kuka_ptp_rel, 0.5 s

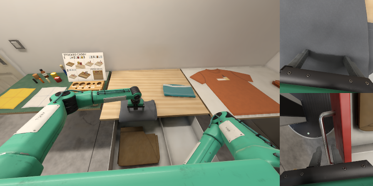R joints 52 34 -138 139 -163 82 37, 117 -169 87, 0 0 -100, 100 1 0, 28. L joints 72 16 -96 86 72 -78 -109, 569 -1 172, 1 0 -100, -3 -100 0, 100. Torso joints 677. Base. Camera 136 -6 820, 70 -4 -71, -6 -100 0

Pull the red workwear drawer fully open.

R: PTP_REL {A1 -0.56, A2 0.63, A3 0.83, A4 0.14, A5 0.01, A6 0.30, A7 -0.88}
L: PTP_REL {A1 -0.18, A2 -0.03, A3 -0.10, A4 -0.10, A5 -0.15, A6 0.16, A7 0.00}
SET_torso({t1 1.6})
